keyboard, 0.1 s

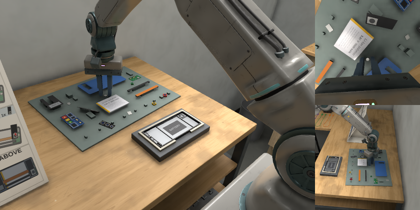R -142 456 732, 0 100 -1, -100 0 -3, 18. Camera 479, 4 56 83, 100 -7 0

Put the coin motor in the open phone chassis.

> f1
